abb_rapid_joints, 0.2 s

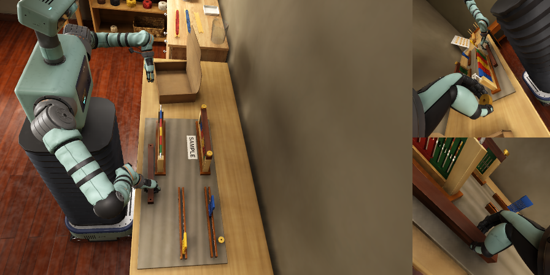R joints 45 56 -104 113 14 -72 134, 319 -221 836, 0 1 -100, 100 0 0, 22, tips 13 23 104, 20 58 105, 6 58 105. L joints -10 54 11 117 119 -100 -24, 298 351 1030, 0 0 -100, -35 94 0, 20, tips 13 -22 105, 20 -54 105, 6 -55 105. Torso joints 403. Base. Camera 353 -841 2058, 17 60 -78, 99 -9 14
T_ROB_R: MoveAbsJ [45.3,55.5,-104.4,113.0,13.6,-71.6,133.9], vmax, fine, tool0;
T_ROB_R: g_MoveTo 21.9;
T_ROB_R: Set_thumb [12.7,23.2,103.9];
T_ROB_R: Set_index [20.4,57.5,104.9];
T_ROB_R: Set_middle [6.3,57.9,104.8];
T_ROB_L: MoveAbsJ [-9.6,54.1,10.7,117.0,118.6,-99.6,-23.7], vmax, fine, tool0;
T_ROB_L: g_MoveTo 19.8;
T_ROB_L: Set_thumb [13.0,-22.3,104.5];
T_ROB_L: Set_index [19.7,-54.2,105.0];
T_ROB_L: Set_middle [5.5,-55.3,104.9];
Set_torso [403.0];
Set_base [0.0,0.0,0.0];

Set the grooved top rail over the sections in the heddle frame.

T_ROB_R: MoveAbsJ [44.7,59.3,-104.8,113.2,10.3,-67.6,133.3], vmax, fine, tool0;
T_ROB_R: g_MoveTo 6.9;
T_ROB_R: Set_thumb [15.6,51.5,91.6];
T_ROB_R: Set_index [18.3,42.3,100.0];
T_ROB_R: Set_middle [4.9,41.4,97.9];
T_ROB_L: g_MoveTo 5.0;
T_ROB_L: Set_thumb [14.2,-37.4,100.4];
T_ROB_L: Set_index [19.1,-46.1,102.3];
T_ROB_L: Set_middle [5.1,-48.3,101.8];
Set_base [0.2,0.1,0.0];
